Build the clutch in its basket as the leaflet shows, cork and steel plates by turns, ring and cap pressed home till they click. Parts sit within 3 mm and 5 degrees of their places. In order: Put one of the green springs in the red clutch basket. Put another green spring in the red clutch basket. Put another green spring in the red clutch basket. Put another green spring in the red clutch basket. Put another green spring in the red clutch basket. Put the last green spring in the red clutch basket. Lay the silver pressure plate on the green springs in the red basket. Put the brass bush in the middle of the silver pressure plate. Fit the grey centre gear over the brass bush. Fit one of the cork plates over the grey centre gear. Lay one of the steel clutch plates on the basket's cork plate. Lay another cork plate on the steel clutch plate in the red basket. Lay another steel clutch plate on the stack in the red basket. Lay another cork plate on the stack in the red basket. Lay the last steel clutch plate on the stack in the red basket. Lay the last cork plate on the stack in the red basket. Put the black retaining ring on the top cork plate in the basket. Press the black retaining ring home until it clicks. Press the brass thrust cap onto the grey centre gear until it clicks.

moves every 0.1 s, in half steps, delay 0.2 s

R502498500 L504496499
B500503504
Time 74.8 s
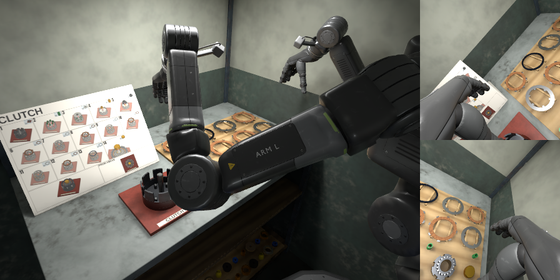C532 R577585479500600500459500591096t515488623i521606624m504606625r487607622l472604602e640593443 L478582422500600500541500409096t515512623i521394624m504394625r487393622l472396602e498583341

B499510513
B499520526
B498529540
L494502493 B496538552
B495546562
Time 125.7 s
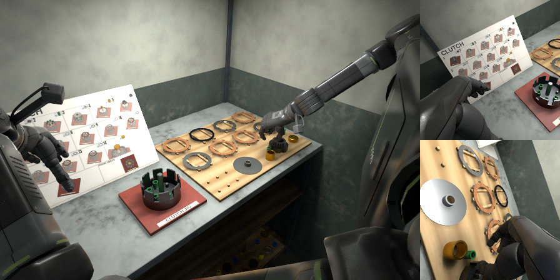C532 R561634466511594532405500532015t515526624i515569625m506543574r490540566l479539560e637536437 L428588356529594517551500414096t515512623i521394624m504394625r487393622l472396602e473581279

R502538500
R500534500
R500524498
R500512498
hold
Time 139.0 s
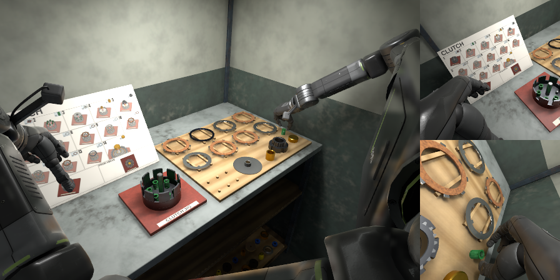C532 R584641504528593524435500576016t515525624i515568626m506544574r490540566l479539559e637545438 L428588357529594517551500414096t515512623i521394624m504394625r487393622l472396602e473581279

hold
hold
Rt500503500i500496500
Rt500505500i500494500
Rt500505500
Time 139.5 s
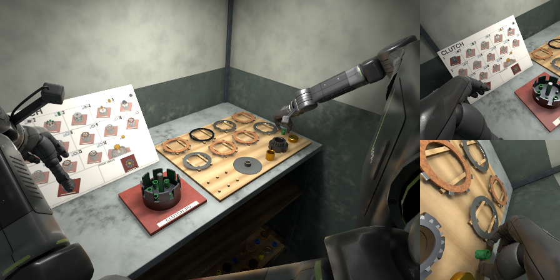C532 R584644504528593525435500576016t515525624i515568626m506544574r490540566l479539559e636549437 L428588356529594517551500414096t515512623i521394624m504394625r487393622l472396602e473581279

Rt500505500i500494500
Rt500504500i501494500
Rt500504500i501494500
Rt500501500i500497499
Rt501507498i501492497m500499499r500500499
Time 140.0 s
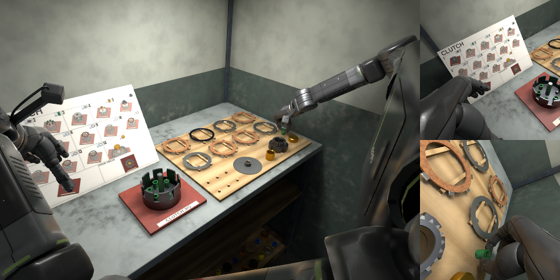C532 R584644504528593525435500576006t515531625i516560626m506544574r490540566l479539559e636549437 L428588356529594517551500414096t515512623i521394624m504394625r487393622l472396602e473581279

Rt501514495i502486494m500500497r500500497l500500497
Rt502518494i503484494
Rm500500497r500500497
Rt502518494i503484494m500500497r500500497l501501498
Rm500500497l501501498
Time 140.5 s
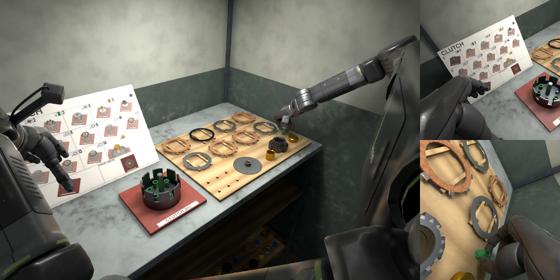C532 R584644504528593525435500576004t515532624i516558625m506544571r490540563l479539557e636549437 L428588356529594517551500414096t515512623i521394624m504394625r487393622l472396602e473581279

Rm500500497r500500497l501501498
Rm500500497r500500497l500500498
hold
R501488498m500500497r500501497l500500498
R500474498
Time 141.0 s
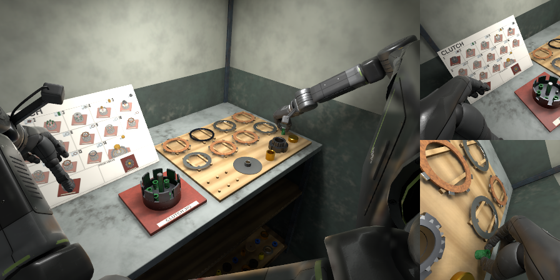C532 R584644504528593525435500576003t515532624i517558625m506544567r490540559l479540554e636549437 L428588356529594517551500414096t515512623i521394624m504394625r487393622l472396602e473581279

R491466490m500500497l500501498
R476470475
R455478455500502500500t503517495m500501498r499501499l500501499
R434478439500504500500
R421478428500506500500
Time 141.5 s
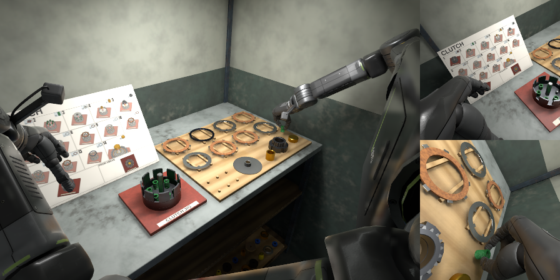C532 R581639501528593525435500576003t515533624i517558625m507544563r490541557l478541551e636545438 L428588356529594517551500414096t515512623i521394624m504394625r487393622l472396602e473581279

R416478421500506500500
R416478421500506500500
R413478420500506500500e469570501
R413476420500506500500e457576500
R414478422500506500500e446578498
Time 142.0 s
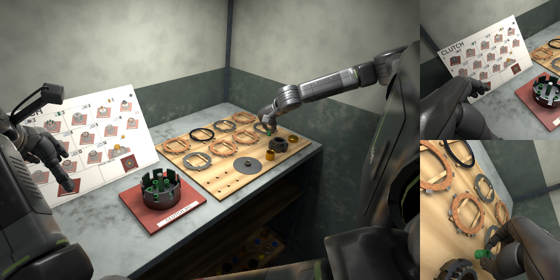C532 R561634483529593523439500579004t515533624i517558625m506545562r490542556l478541551e634555438 L428588356529594517551500414096t515512623i521394624m504394625r487393622l472396602e473581279

R413478420500506500500
R415478419500506500500
R418478421500506500500
R415478419500506500500
R416478421500506498500
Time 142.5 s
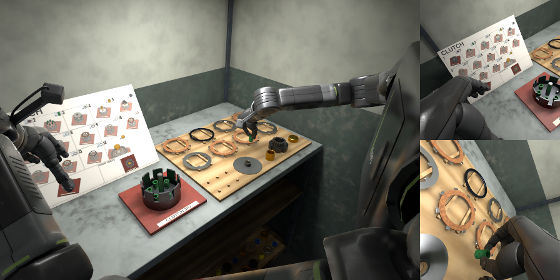C532 R539629463530593522443500582004t515533624i517558625m506545562r490542556l478541551e620574437 L428588357529594517551500414096t515512623i521394624m504394625r487393622l472396602e473581279

R413478420500506498500
R416478421500506500500t504517494r500501500
R416478421500506500500e392528470
R416478421500506500500e389518467
R416478421502506500500
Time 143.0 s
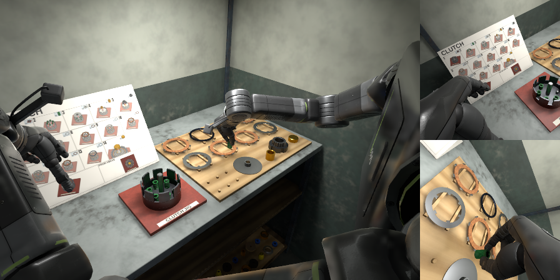C532 R518624444532593520447500585004t516533624i517558625m506545562r490542556l478541551e595589431 L428588356529594517551500414096t515512623i521394624m504394625r487393622l472396602e473581279

R415484419500504500500e391502458
R415486417500504500500e391458481
R415488419500506500500e389430491
R417488425500506500500e392432478
R419494425498506500500e403458453
